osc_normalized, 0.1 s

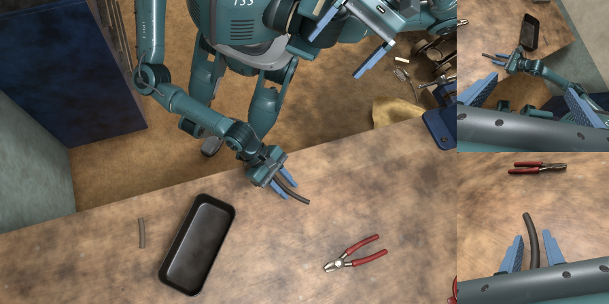R 349 332 900, 14 82 -56, 99 -17 -1, 32. L 161 289 1243, 68 -29 -67, -3 -93 37, 110. Camera 647 304 1814, -32 -17 -93, -48 88 0

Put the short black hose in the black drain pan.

[0.001, 0.002, -0.004, 0.004, -0.005, -0.001, 1.00, 0.000, 0.000, 0.000, 0.000, 0.000, 0.000, -1.00]
